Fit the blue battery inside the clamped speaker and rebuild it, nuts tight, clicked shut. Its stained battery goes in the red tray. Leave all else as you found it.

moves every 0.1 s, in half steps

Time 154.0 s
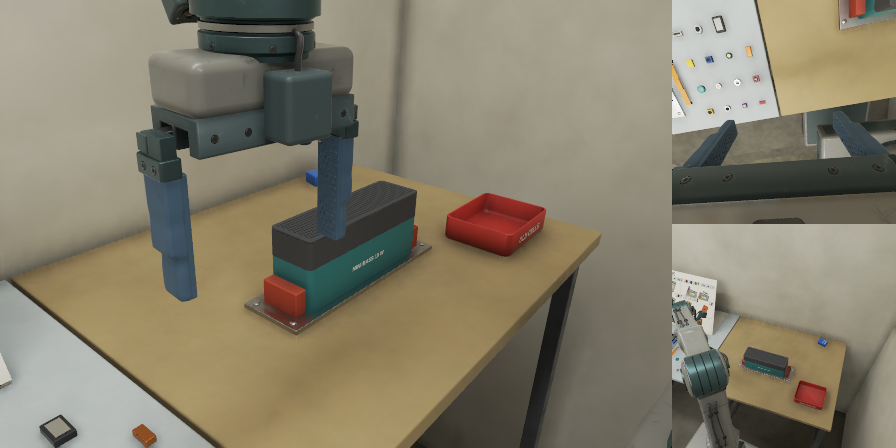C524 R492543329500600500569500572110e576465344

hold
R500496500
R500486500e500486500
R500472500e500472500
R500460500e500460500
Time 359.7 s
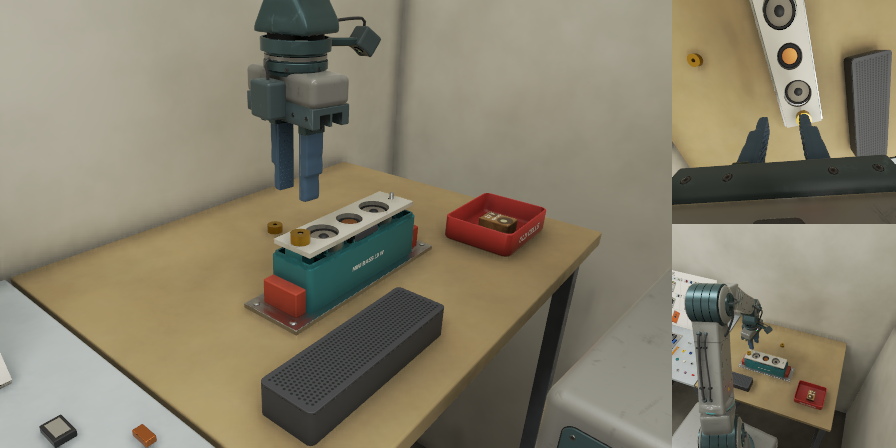C524 R490556392500600500574500433034e547439358

R483534563500400500500
R484536564500400500500
R484536564500400500500
R483536566500400500500
R481536564500400500500
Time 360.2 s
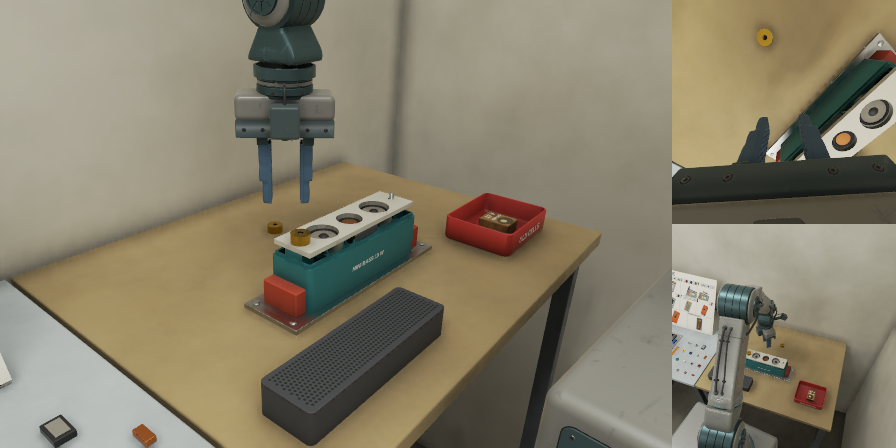C524 R486564407500600500599500510034e542448376

R483536563500400500500
R483534563500400500500
R484534561501402501500
R485532560501406501500
R488526549500424500500
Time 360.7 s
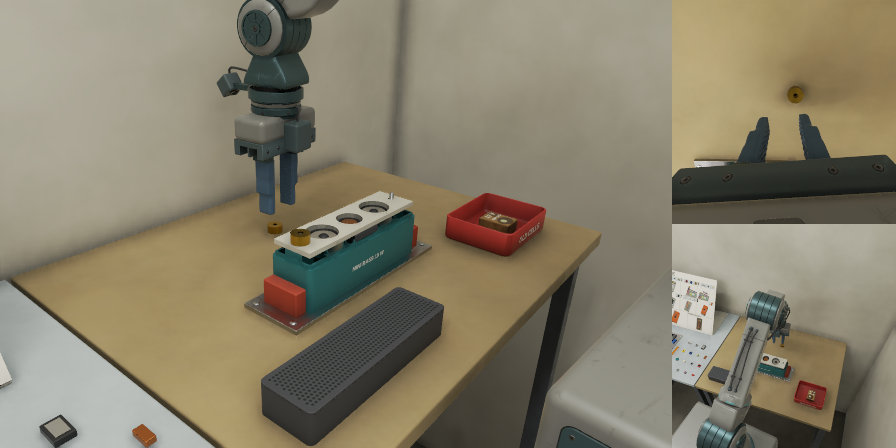C524 R480574425499600500545500589034e541461394

R490518534500446500500
R494510519501470501500
hold
hold
hold
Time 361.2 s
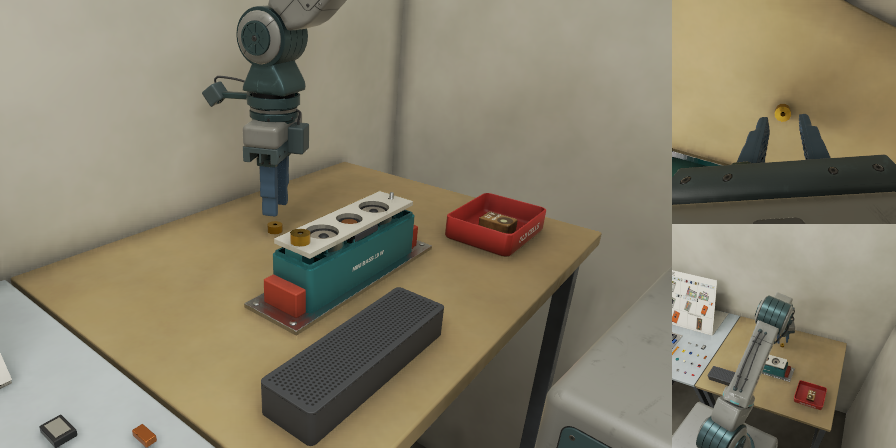C524 R479576430499600500521500598034e541465399

hold
hold
R499520499
R499538499
R497542500
R499528501
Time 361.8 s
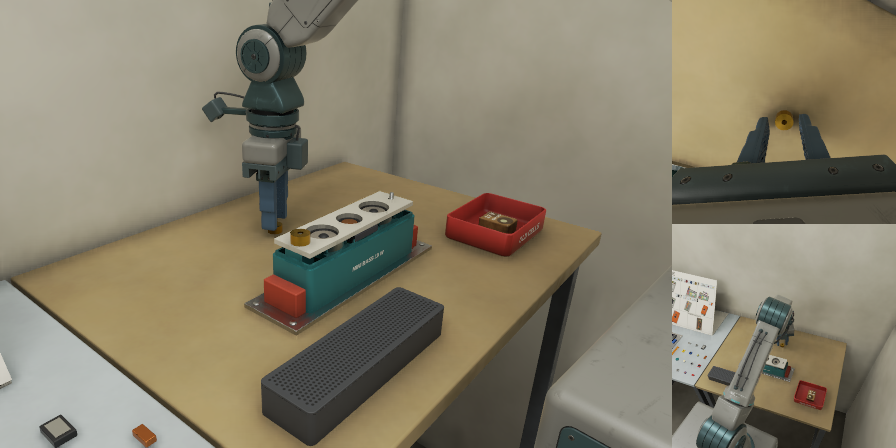C524 R479583430499600500521500598034e539468400

R500516500
hold
hold
R501498499500500500478
hold
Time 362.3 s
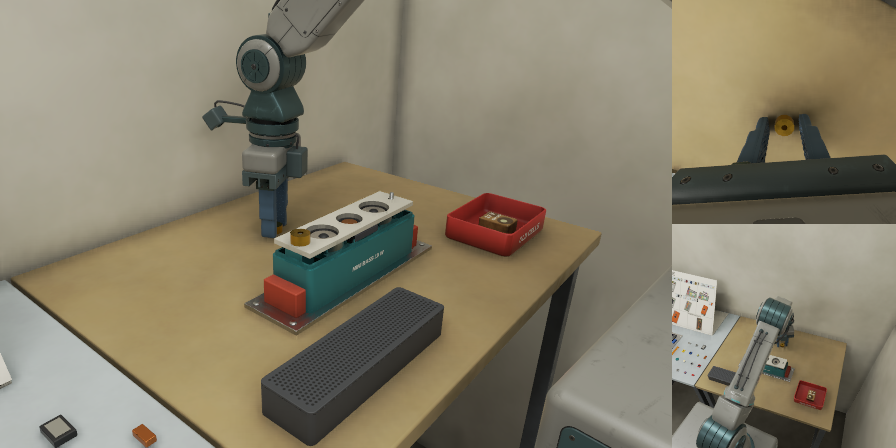C524 R479585430499600500521500598022e539469400

R500500500
hold
hold
hold
R503476500
R506452500500496500500
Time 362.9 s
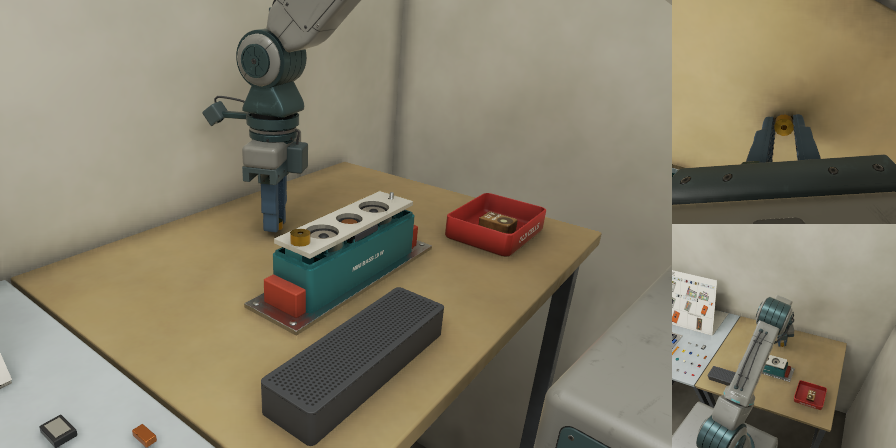C524 R479581430499600500521500598021e539468400

R515436495500476500500
R528436490500454497500
R539446487500428497500e555460505
R545460484500410500500
R549472483499402501500
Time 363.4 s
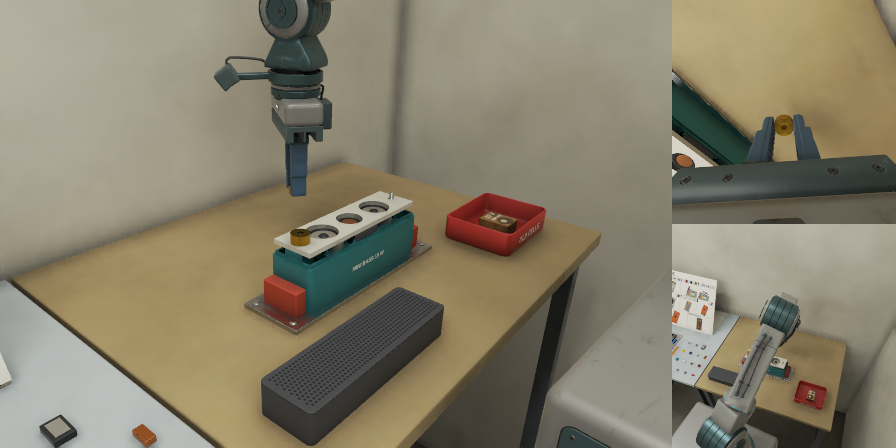C524 R488568427499600500462499593021e552458400

R553474481500400500500
R554474480500400500500
R556474481500400500500
R555476482499400499500
R553476481501400499500
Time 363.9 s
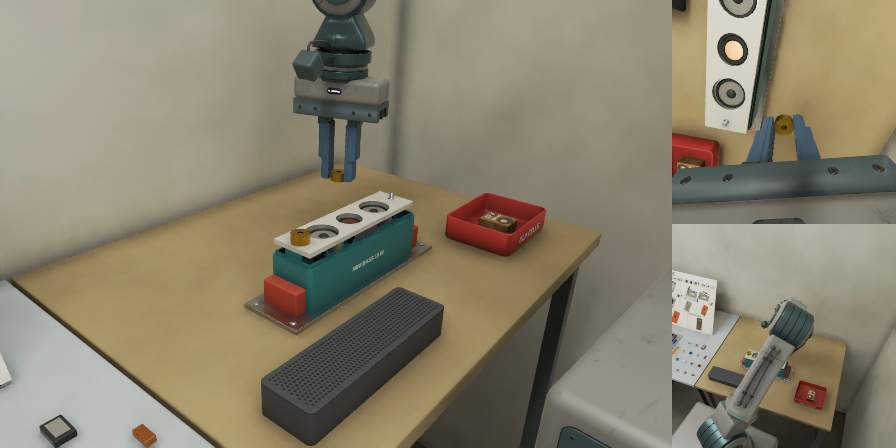C524 R502562423499600500406499534021e568450401

R553476481500400500500
R554474480500400500500
R553474481500404500500
R549476483500410500500e564492502
R539482487500428500500
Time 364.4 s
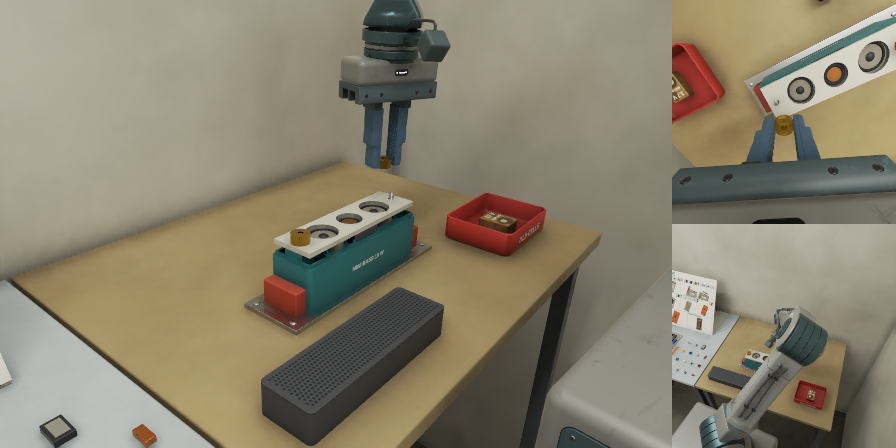C524 R517555417499600500418500442021e586445401

R527490492500450500500
R513494495499474499500
hold
R500500500500500500500
hold
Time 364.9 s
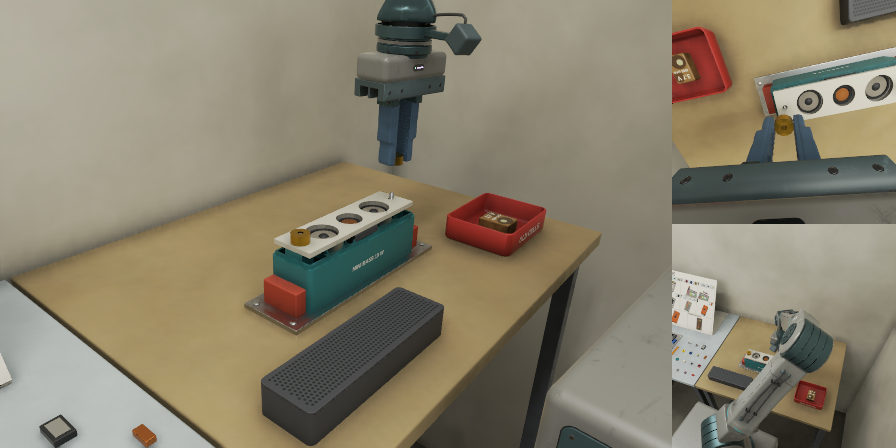C524 R519554417500600500429500429021e590445401

hold
R499522501
R497542500
R497546500
R500538500
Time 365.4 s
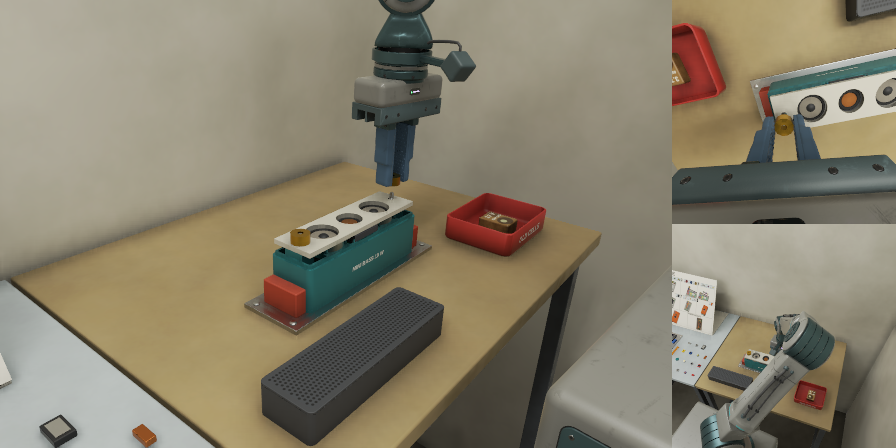C524 R519561417500600500429500430021e588448404

R501528501
R500522500
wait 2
R500502500
hold
R500502500500508500500
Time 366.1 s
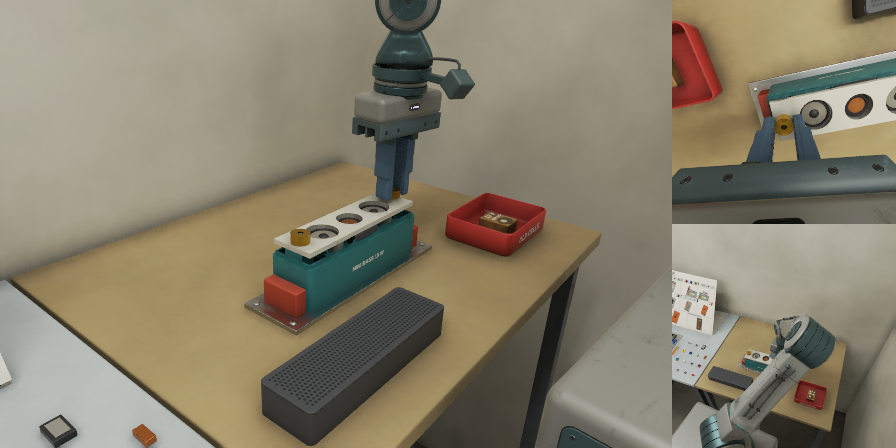C524 R519565417500600500429500430021e586450406

R500502500500550500500
R500502500499594499500
R500502500499616499500
R500502500500622500500
R500502500500622500500
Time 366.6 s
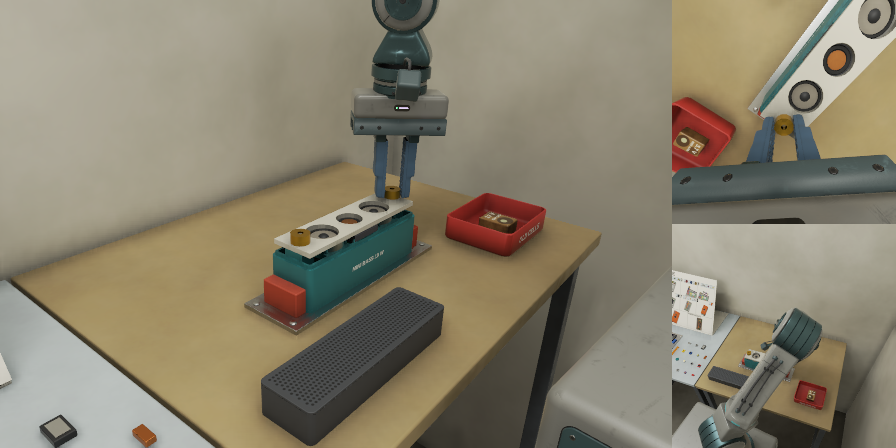C524 R519565417500600500400500502021e579445399

R500502500500622500500
R500502500500622500500
R500502500500620500500
R501502499500620500500
R501502499500622500500
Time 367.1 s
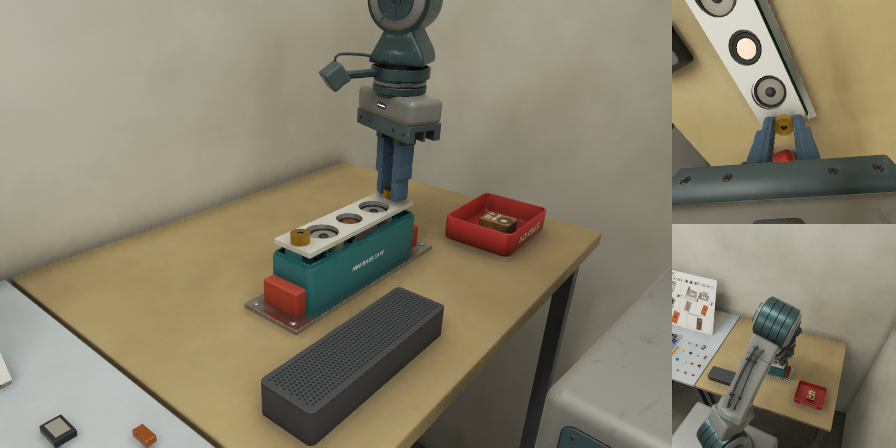C524 R519565417500600500448500586021e571441390

R501502499500622500500
R501502499500620500500
R503502500500620500500e479496481
R503502500500622500500
R503502500500622500500
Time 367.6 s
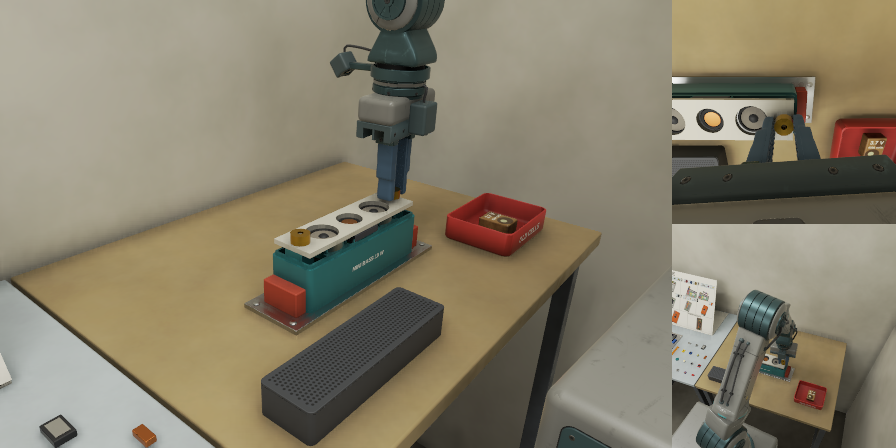C524 R519565417500600500564500577021e565439383

R503502500500620500500
R503502500500620500500
R503502500500620500500
R503502500500622500500
R503502500500622500500
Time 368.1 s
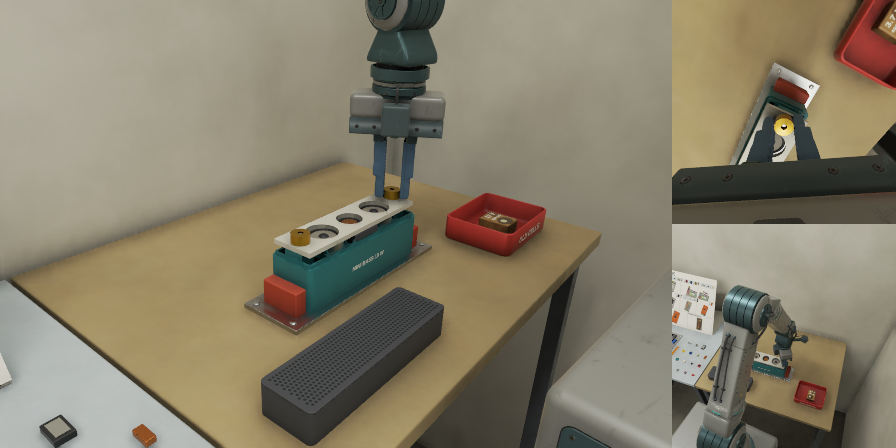C524 R519565417500600500597500476021e558439376

R503502500501622501500
R503502500501620501500
R503502500500620500500
R503502500500620500500
R503502500500622500500e475506477
